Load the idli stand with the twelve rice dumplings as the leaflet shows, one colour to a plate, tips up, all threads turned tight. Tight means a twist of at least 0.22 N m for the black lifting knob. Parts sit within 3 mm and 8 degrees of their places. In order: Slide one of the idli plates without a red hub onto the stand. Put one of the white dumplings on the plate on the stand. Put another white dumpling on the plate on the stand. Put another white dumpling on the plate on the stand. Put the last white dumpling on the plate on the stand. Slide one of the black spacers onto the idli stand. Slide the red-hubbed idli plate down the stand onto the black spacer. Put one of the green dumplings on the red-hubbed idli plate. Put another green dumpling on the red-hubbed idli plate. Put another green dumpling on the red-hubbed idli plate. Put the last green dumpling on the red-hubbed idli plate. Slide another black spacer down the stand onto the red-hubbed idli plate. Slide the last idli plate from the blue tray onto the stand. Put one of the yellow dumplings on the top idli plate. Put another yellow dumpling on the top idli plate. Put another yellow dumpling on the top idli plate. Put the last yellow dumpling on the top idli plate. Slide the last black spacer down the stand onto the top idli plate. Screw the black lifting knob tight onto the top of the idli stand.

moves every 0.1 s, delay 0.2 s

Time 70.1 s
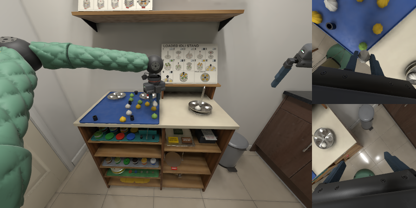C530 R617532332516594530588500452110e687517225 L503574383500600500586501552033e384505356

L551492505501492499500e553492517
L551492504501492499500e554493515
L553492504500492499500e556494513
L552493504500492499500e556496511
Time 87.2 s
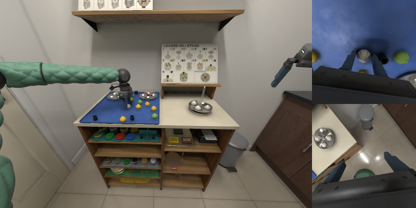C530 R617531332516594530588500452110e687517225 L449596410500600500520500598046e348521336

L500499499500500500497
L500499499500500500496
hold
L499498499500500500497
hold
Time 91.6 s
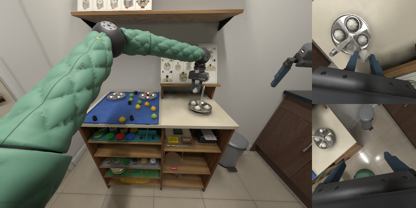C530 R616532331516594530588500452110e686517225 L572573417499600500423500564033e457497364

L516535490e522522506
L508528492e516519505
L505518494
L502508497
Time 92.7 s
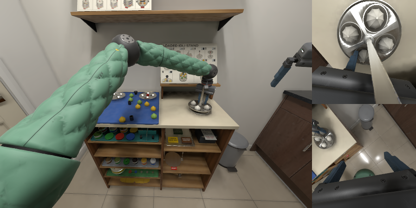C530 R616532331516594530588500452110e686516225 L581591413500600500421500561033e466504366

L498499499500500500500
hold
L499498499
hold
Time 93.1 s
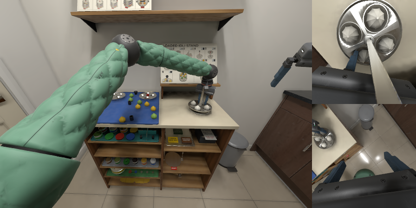C530 R616532331516594530588500452110e686517225 L581591413500600500421500561033e466504366

hold
hold
L499497500
L502486503
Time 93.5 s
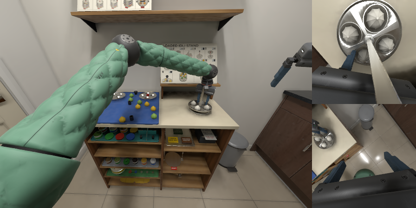C530 R616532331516594530588500452110e686517225 L581591413500600500421500561046e467504366

L504473507
L505459511500502500500e516498495
L503453512499504501500e517497494
L492457509499509502500e508498497
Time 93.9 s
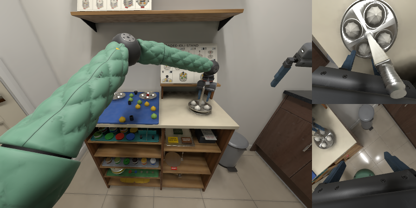C530 R616532331516594530588500452110e686516225 L583581416500600500422500562046e468502364

L479470505498514502500e496500501
L469483502497517502500e486502504
L465494498497518503500e482504506
L465501495498518504500e482506506
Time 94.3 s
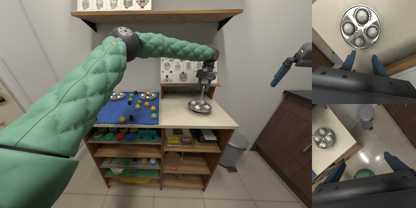C530 R616532331516594530588500452110e686516225 L576568419497600497435500576046e464498364

L465502494498518504497e481505505
L465502494498518504500e481505505
L464501495498518504496e480504504
L464502495498517504500e481505504
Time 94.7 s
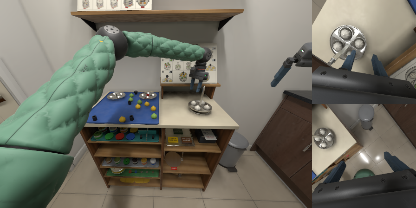C530 R616532331516594530588500452110e686517225 L561569417490599496458500591043e452498365

L463502495498517504497e481504503
L464502495499518505500
L464502496500518505497
L464502496500518504500e479503501
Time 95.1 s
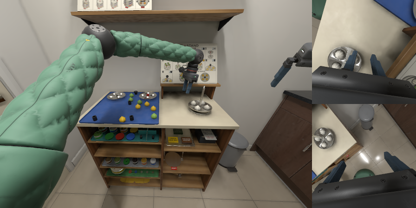C530 R616532331516594530588500452110e686517225 L546570415483599497484500599039e440497365

L464502496499517504497e479502500
L465502496500517505500e480502500
L465502496501518505500e479502499
L466502496501517504500e478502498
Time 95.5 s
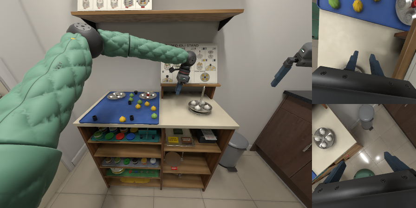C530 R616532331516594530588500452110e686517225 L531572414477597503511500599033e428496364

L465502497501517504500e477503498
L465501497501518504500e475502497
L464501497501518504500e474502496
L466502496502517504500e474503495
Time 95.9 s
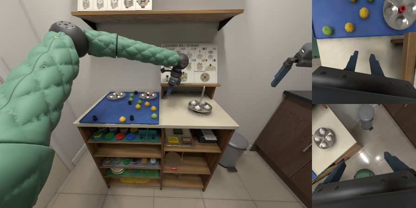C530 R616532331516594530588500452110e686517225 L516574413473595512538500593033e414495362

L466503496502517504500e473504494
L465502497502518504500e471505493
L465501498503518503500e470505492
L466502498503517503500e469506492
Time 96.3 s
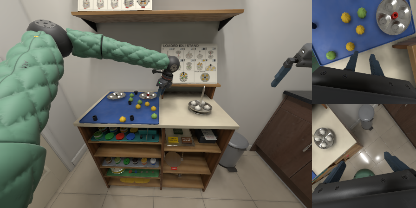C530 R617532331516594530588500452110e686517225 L501575412472593522561500579033e400495358

L467502499503517503500e470507491
L466502501503518503500e468509489
L467501503503518503500e467511489
L467502504504518502500e466513488
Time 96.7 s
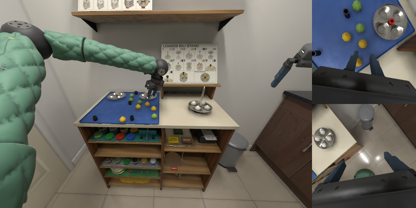C530 R617532331516594530588500452110e687517225 L487576412475591533580500560033e385497352

L468502505504517502500e466514487
L468502506504517502500e467516486
L469502508504518501500e466517484
L469502510504518501500
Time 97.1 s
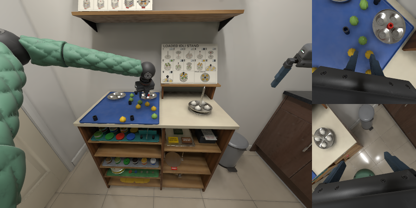C530 R617532332516594530588500452110e687517225 L472578415484588546594500533033e368503345

L469502511504517501500
L470502513504517501500
L470502513504518500500
L472503511504517500500e467533482
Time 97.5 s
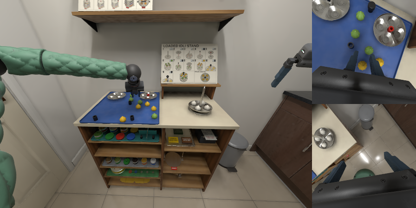C530 R617532332516594530588500452110e687517225 L461579420494585552599500511033e352511336

L474505510504515500500e471534484
L483510507503510500500
L493514503502504499500
L498510500
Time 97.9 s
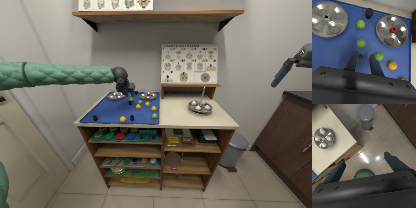C530 R617531332516594530588500452110e688517225 L451582424506582556599500489033e340524328

L499504499500500500500
hold
hold
hold
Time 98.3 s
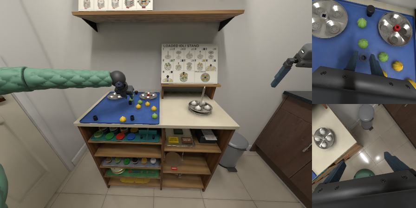C530 R617532332516594530588500452110e687517225 L450585425507582557599500488033e339526328

L500498499
L501498499
L501497499
hold
L500498499
hold
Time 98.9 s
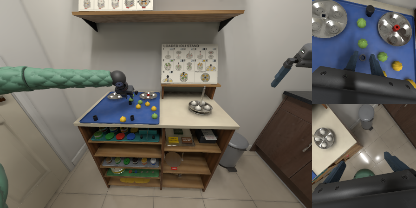C530 R617532332516594530588500452110e687517225 L450585425507582557599500488033e339525328

hold
L500509499
L500519499
L500520499
L500515499
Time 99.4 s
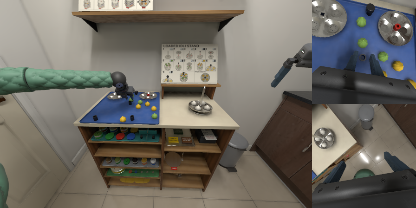C530 R617532332516594530588500452110e687517225 L451590425507582557599500488033e339527329

L500508499
hold
hold
L499499499500500500467
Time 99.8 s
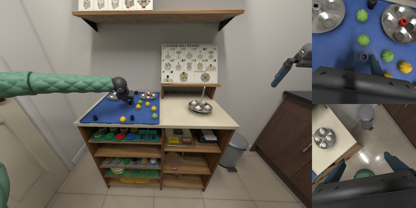C530 R617532332516594530588500452110e687517225 L451594425507582557599500488033e339529330

hold
hold
hold
hold
hold
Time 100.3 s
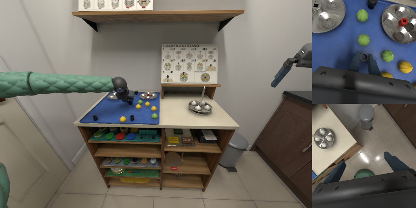C530 R617532332516594530588500452110e687517225 L451594425507582557599500488021e339529330

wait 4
L500485499e504492502
L503472498e505487501
L516464496e513482508
L530465495e521478516
L542471494e531475524
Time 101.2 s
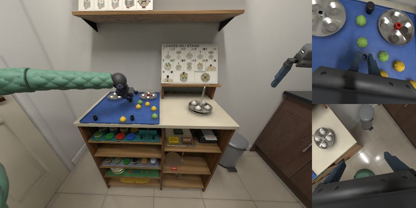C530 R617531332516594530588500452110e688517225 L453584424507582557599500488021e341524330

L549480492e535477527
L551484491500501500500e540478528
L551483491e542478527
L549484492e541480525
